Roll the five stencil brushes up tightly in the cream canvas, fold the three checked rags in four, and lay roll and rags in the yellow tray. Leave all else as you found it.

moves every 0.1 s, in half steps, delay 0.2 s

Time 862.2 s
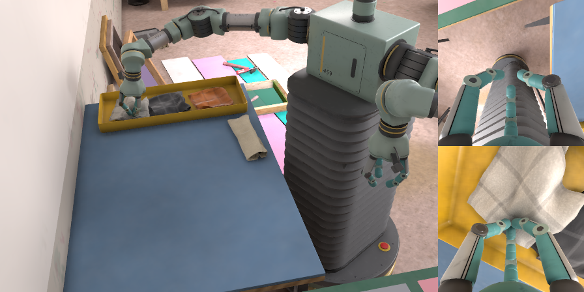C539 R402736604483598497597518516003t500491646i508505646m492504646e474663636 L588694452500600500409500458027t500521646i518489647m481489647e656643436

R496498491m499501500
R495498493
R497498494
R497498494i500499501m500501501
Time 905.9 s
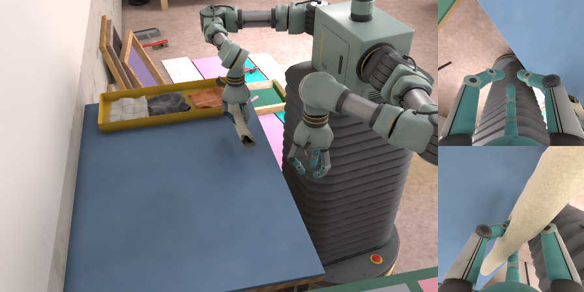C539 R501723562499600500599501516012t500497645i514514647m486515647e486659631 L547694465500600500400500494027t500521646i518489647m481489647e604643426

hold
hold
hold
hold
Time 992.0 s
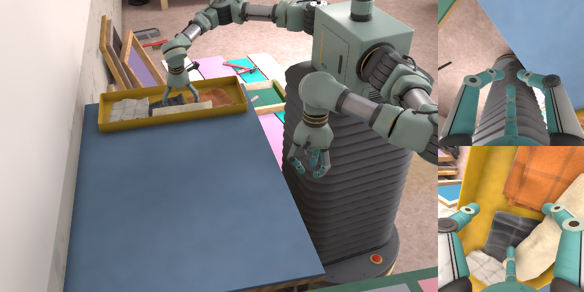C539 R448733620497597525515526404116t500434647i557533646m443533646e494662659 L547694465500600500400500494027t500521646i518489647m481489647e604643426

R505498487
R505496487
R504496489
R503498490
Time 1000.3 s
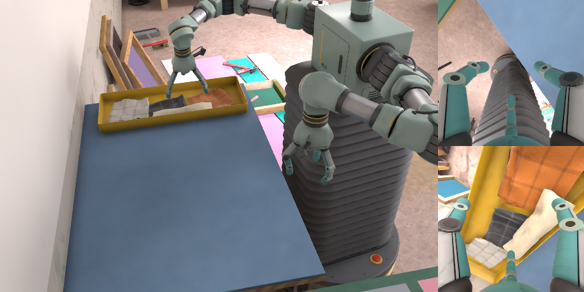C539 R456717617497599516517516403142t500418647i571541647m429541647e498655665 L547694465500600500400500494095t500557647i548472647m452473648e604643426

R570488481490496497500 Lt500512500
R568492480492496498500
R568494480492496498500 Lt500501500
R568496480
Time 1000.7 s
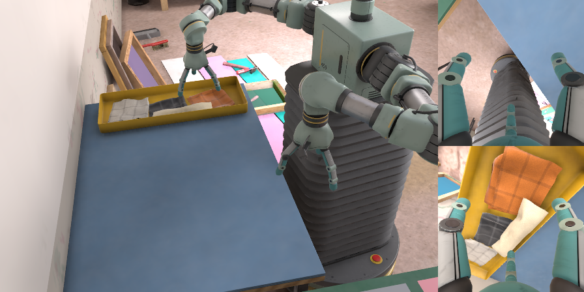C539 R468714613498600509520510402142t500418647i571541647m429541647e501655670 L547694465500600500400500494142t500582647i570459646m430460647e604643426

R568496480495498497500
R568496480494496499500
R568496480492496498500
R568496480492496498500
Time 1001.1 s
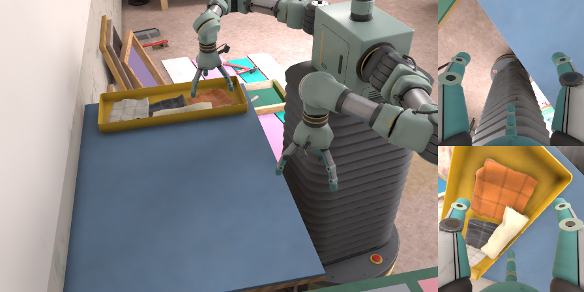C539 R480714609498600506521506403142t500418647i571541647m429541647e502656673 L547694465500600500400500494142t500582646i571459646m429459647e604643426

R561496484
R552496485495498497500e501502498
R540498490496498498500e498500499
R529498493e498500499
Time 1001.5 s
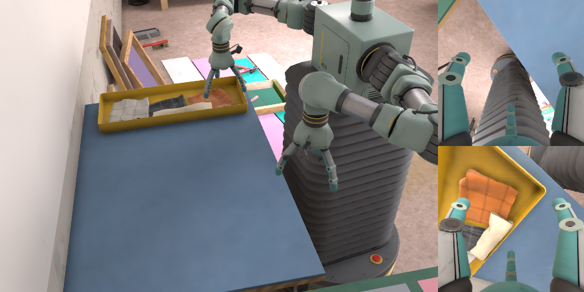C539 R491714606499600502524502403142t500418647i571541647m429541647e503658674 L547694465500600500400500494142t500582646i571459646m429459647e604643426

R518498496498498499500e498504499
Re498502499
hold
hold
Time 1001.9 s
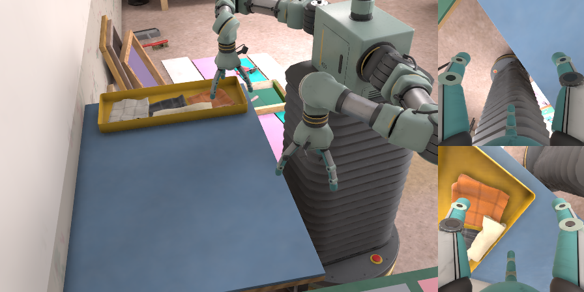C539 R496714604500600500525500403142t500418647i571541647m429541647e503658674 L547694465500600500400500494142t500582646i571459646m429459647e604643426

hold
R505492496500498500500
R509482487500494500500
R513470475500490500500
R516462467500486500500
R519456460500484500500
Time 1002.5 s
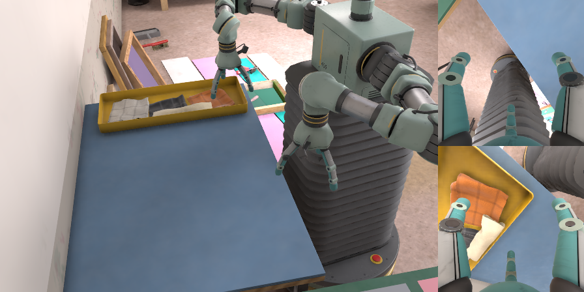C539 R496712603500600500526500403142t500418647i571541647m429541647e503657673 L547694465500600500400500494142t500582646i571459646m429459647e604643426

R521450457500482500500
R522448455500480500500
R522448455500480500500
R522454460500482500500
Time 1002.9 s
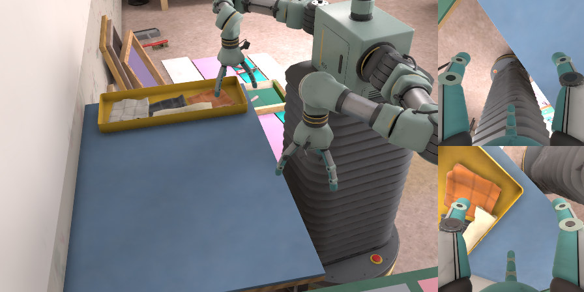C539 R499705596500600500535500406142t500418647i571541647m429541647e498653666 L547694465500600500400500494142t500582646i571459646m429459647e604643426

R518460467500486500500
R514468474498490499500
R510476482498492499500
R508486490
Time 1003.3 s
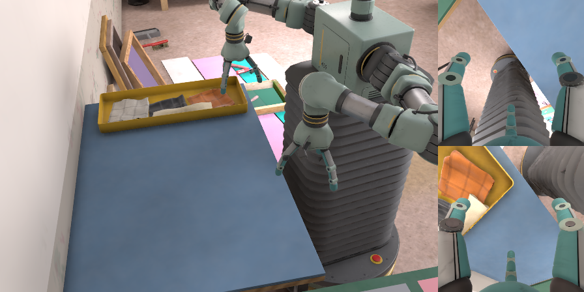C539 R503697589500600500545500411142t500418647i571541647m429541647e494648657 L547694465500600500400500494142t500582646i571459646m429459647e604643426

hold
hold
hold
hold
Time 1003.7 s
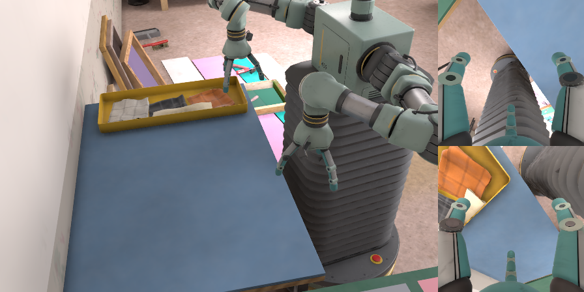C539 R504694586500600500549500413142t500418647i571541647m429541647e493646655 L547694465500600500400500494142t500582646i571459646m429459647e604643426

hold
hold
hold
hold
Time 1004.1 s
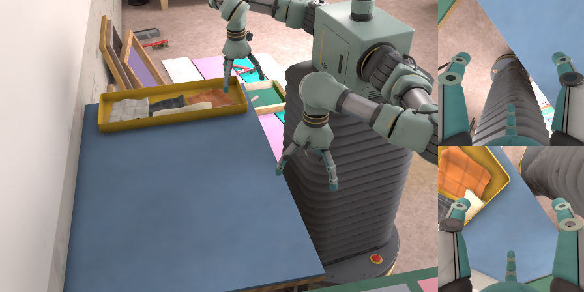C539 R504694586500600500549500413142t500418647i571541647m429541647e493646655 L547694465500600500400500494142t500582646i571459646m429459647e604643426

hold
hold
hold
hold
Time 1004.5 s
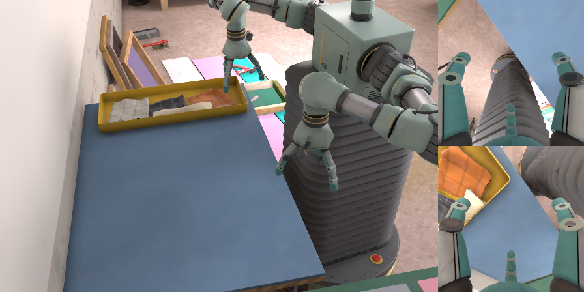C539 R504694586500600500548500413142t500418647i571541647m429541647e493646655 L547694465500600500400500494142t500582646i571459646m429459647e604643426

done
